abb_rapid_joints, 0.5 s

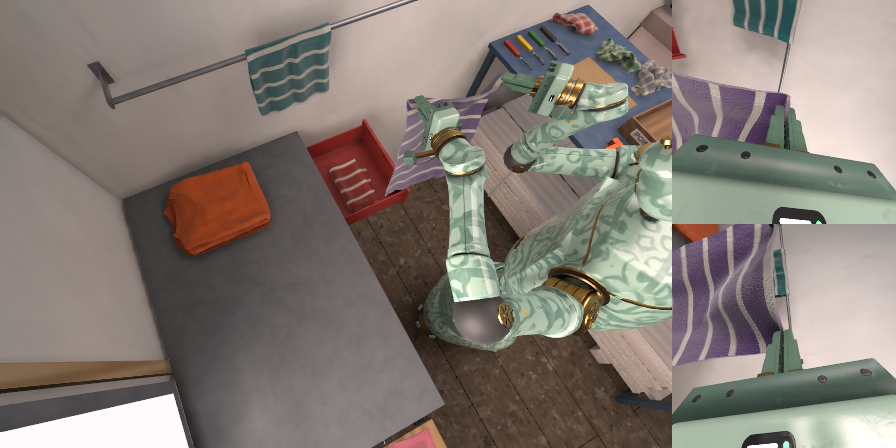R joints 68 -20 -18 130 53 -154 -21, 476 -67 1380, 96 22 -18, 17 4 98, 3. L joints 145 46 -119 110 61 -30 -9, 587 128 1376, 85 -49 -18, 16 -9 98, 3. Torso joints 362. Base. Camera 364 668 1996, 24 -28 -93, -74 -68 1
T_ROB_R: MoveAbsJ [68.4,-19.7,-17.7,129.6,53.0,-153.6,-20.7], vmax, fine, tool0;
T_ROB_R: g_MoveTo 2.8;
T_ROB_L: MoveAbsJ [144.8,46.1,-119.5,109.9,60.7,-30.0,-9.4], vmax, fine, tool0;
T_ROB_L: g_MoveTo 3.3;
Set_torso [361.7];
Set_base [0.0,0.0,0.0];

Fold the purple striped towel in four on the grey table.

T_ROB_R: MoveAbsJ [67.3,-10.6,-12.6,131.0,71.7,-146.0,-22.1], vmax, fine, tool0;
T_ROB_R: g_MoveTo 0.3;
T_ROB_L: MoveAbsJ [143.2,43.4,-122.2,104.6,62.8,-20.0,-18.0], vmax, fine, tool0;
T_ROB_L: g_MoveTo 1.6;
Set_base [0.1,-0.1,0.0];
